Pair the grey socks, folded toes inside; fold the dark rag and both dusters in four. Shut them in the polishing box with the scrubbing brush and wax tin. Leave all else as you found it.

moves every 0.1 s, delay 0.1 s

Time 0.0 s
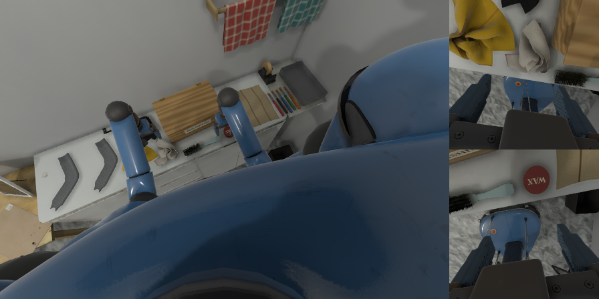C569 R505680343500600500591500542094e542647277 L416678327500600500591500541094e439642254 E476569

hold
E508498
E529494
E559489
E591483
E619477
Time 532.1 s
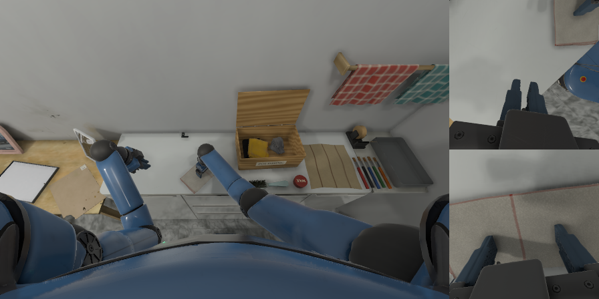C558 R476717352489599509562500578088e527636284 L414674337518595526555512418013e440649259 E500558

R505502498500486500500
R505502498500486500500
R505502498500487500500
R505502497500487499500
R505502497500486499500
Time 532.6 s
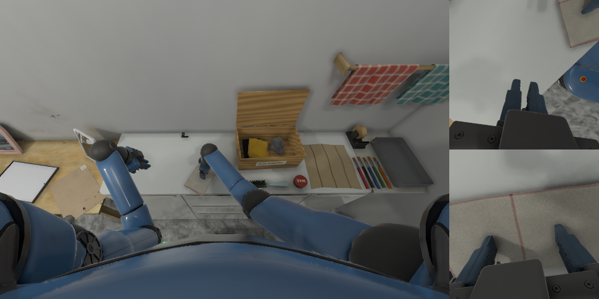C558 R478717350487599506541500591088e529637284 L414674337518595526555512418013e440649259 E500558

R505502498500486500500
R505502498500486500500
R505502497500486500500
R505502497500486500500
R504502498500488500500
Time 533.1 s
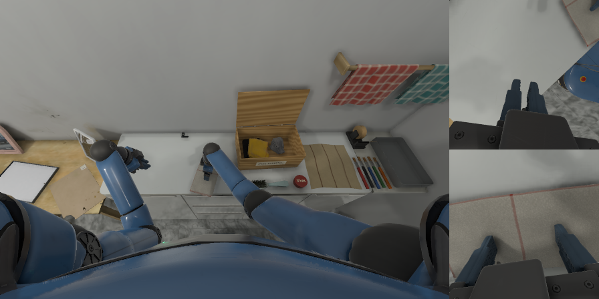C558 R480717349486599503517500599088e530637283 L414674337518595526555512418013e440649259 E500558

R503502498500491499500
R503502498500494499500
R502502499500497500500
hold
R501502499500499500500
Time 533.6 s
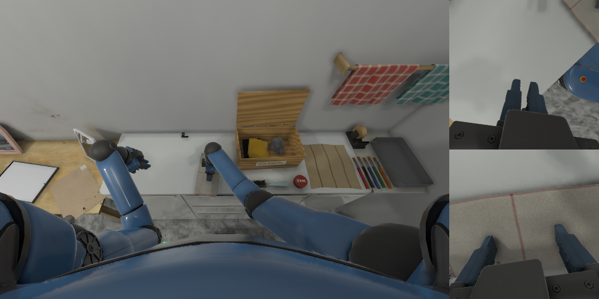C558 R481717349486599501503500600088e531638283 L414674337518595526555512418013e440649259 E500558

hold
hold
R500497500
R500493499
R500489496502500499500
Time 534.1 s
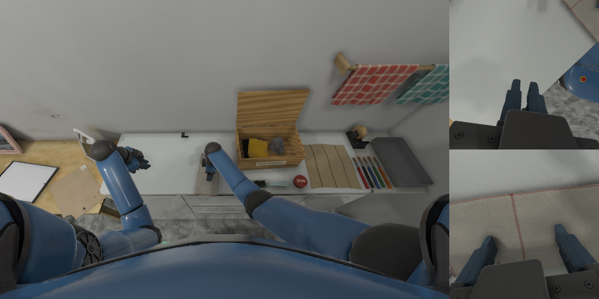C558 R482717349486599500502500600088e531638283 L414674337518595526555512418013e440649259 E500558

R501487493504501498500
R500491495
R500497497501500500500
hold
hold
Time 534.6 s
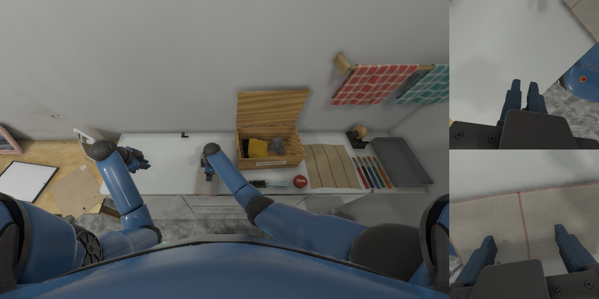C558 R482712347488599504503496600088e533640279 L414674337518595526555512418013e440649259 E500558

hold
hold
R499495493502501499496
R498490487504501499500
R499491483504501499500
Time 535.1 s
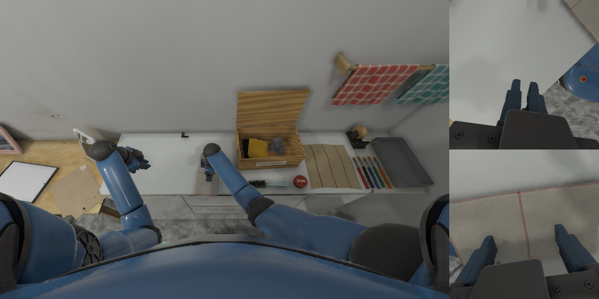C558 R481711345488599505503495600088e533641277 L414674337518595526555512418013e440649258 E500558

R499494482504501499500
R499497482504501498500
R499498482504501497496
R498499481503501497500
R498499481503501498496
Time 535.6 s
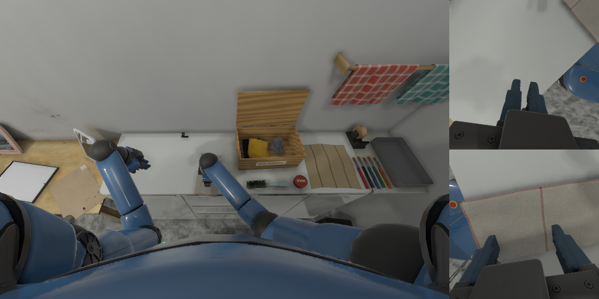C558 R481708336492599514505487599080e537646267 L414674337518595526555512418013e440649259 E500558

R499499481503501498500
R499499481503501498496
R499500481504501497500
R498501482504501497496
R498504482503501497500
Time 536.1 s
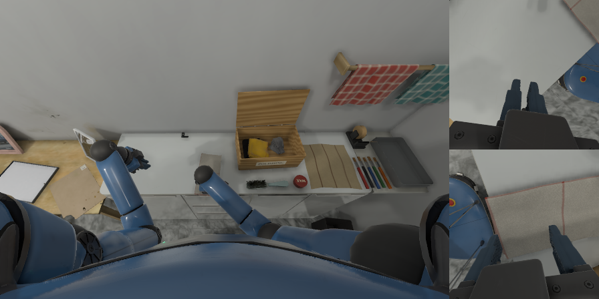C558 R480708325497598520506480598072e540648259 L414674337518595526555512418013e440649259 E500558

R499508484502500497496
R500509490501500498500
R500508495500500499496
R499504498500500499500
R499501500500500500496
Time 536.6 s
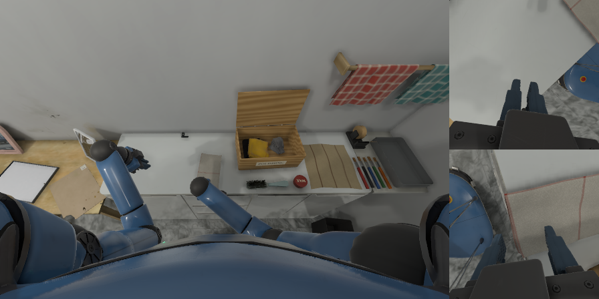C558 R479712319501597524506476597060e542649255 L414674337518595526555512418013e440649259 E500558

R500500500500500500500
R501500500500500500496
hold
R500499500500500500496
hold
